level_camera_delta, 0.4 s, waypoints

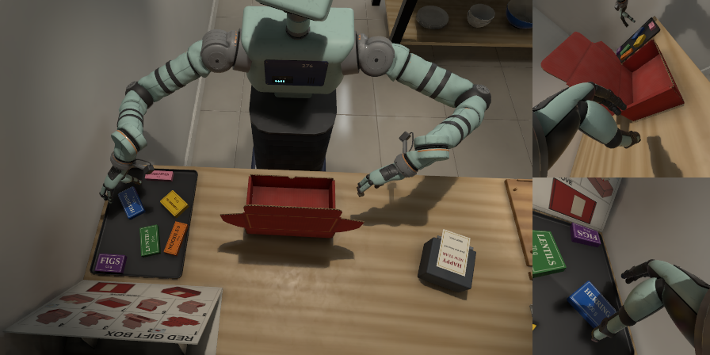R -454 957 425, 0 100 0, -80 0 -60, 81, tips 13 -10 103, 18 89 104, 4 89 106. L 267 910 404, -13 99 -5, 92 14 36, 40, tips 13 -13 105, 18 -65 105, 4 -66 105. Base. Camera 1924, -2 90 44, 100 3 0

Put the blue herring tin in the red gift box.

R484502500501512501500t500500500i500500500m500500500 L500500501500500500499t500500500 B500500500
